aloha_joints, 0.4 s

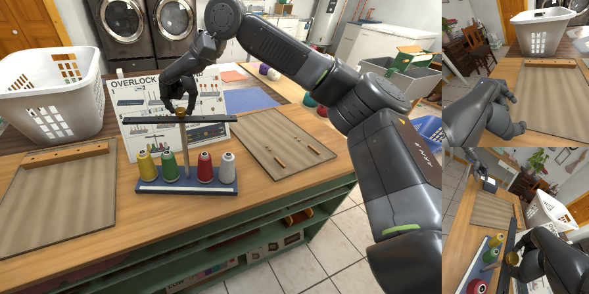R joints 105 36 -74 83 103 -75 -10, 546 -101 1088, 0 0 -100, 50 87 0, 15, tips 13 26 125, 15 67 125, 7 44 69, -10 42 62, -22 41 56. L joints 76 92 -74 119 63 -47 78, 469 391 932, 24 -40 -88, -87 -50 0, 26, tips 15 -19 124, 15 -75 126, 7 -43 74, -10 -41 66, -21 -39 60. Torso joints 239. Base. Head -22 36. Camera 119 -31 1336, 69 -30 -66, -37 -93 3
[1.321, 1.597, -1.298, 2.079, 1.106, -0.820, 1.361, 0.27, 0.015, -0.019, 0.124, 0.015, -0.075, 0.126, 0.007, -0.043, 0.074, -0.010, -0.041, 0.066, -0.021, -0.039, 0.060, 1.832, 0.628, -1.299, 1.448, 1.790, -1.316, -0.178, 0.16, 0.013, 0.026, 0.125, 0.015, 0.067, 0.125, 0.007, 0.044, 0.069, -0.010, 0.042, 0.062, -0.022, 0.041, 0.056, 0.239, 0.000, 0.000, 0.000, -0.381, 0.633]

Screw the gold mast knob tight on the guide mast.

[1.321, 1.597, -1.298, 2.078, 1.106, -0.820, 1.361, 0.27, 0.015, -0.019, 0.124, 0.015, -0.076, 0.125, 0.007, -0.044, 0.073, -0.010, -0.041, 0.066, -0.021, -0.039, 0.060, 1.833, 0.627, -1.299, 1.448, 1.789, -1.316, -0.177, 0.17, 0.003, 0.025, 0.125, 0.026, 0.067, 0.125, 0.007, 0.044, 0.069, -0.010, 0.042, 0.062, -0.021, 0.041, 0.055, 0.239, 0.000, 0.000, 0.000, -0.380, 0.633]
